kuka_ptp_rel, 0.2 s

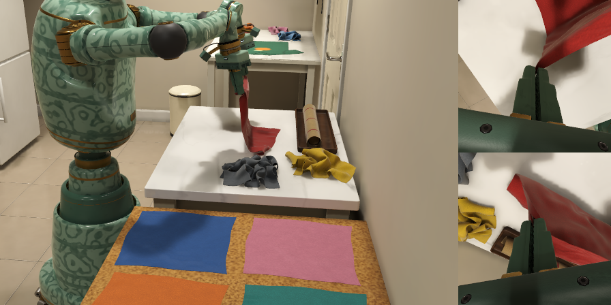R joints 108 29 -92 102 118 -105 62, 521 -100 1025, 24 0 -97, -68 71 -17, 2. L joints 91 33 -70 106 119 -127 68, 519 139 1026, 24 1 -97, -68 -71 -18, 2. Torso joints 295. Base. Camera 630 -1650 1461, -8 92 -38, 100 9 2

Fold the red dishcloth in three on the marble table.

R: PTP_REL {A1 -1.36, A2 0.62, A3 -0.89, A4 2.45, A5 -0.55, A6 1.00, A7 1.41}
R: GRIP(0.0)
L: PTP_REL {A1 -1.72, A2 0.77, A3 -0.87, A4 2.26, A5 -0.07, A6 0.56, A7 1.32}
L: GRIP(4.0)
